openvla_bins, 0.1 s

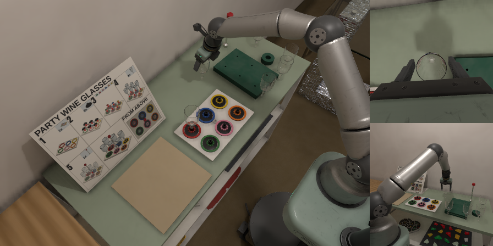R 76 -261 1185, -20 35 92, 66 -64 39, 76. Camera 976, -1 -53 -85

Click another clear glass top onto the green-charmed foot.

128 128 128 128 128 128 88
